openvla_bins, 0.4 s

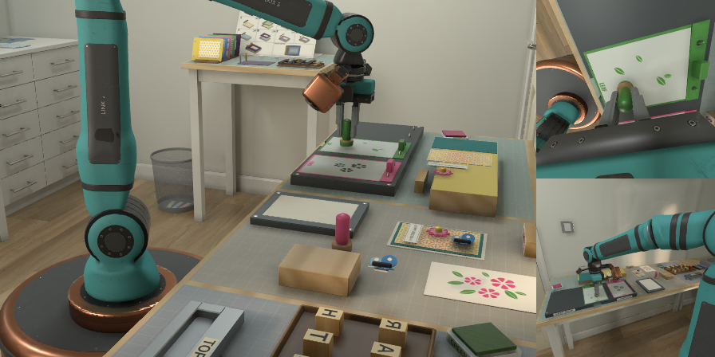R 183 -110 1442, 0 95 32, 94 11 -32, 21. Base. Camera 422, 0 -95 -32

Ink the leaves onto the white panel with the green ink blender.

131 135 124 128 128 128 30 128 128 128
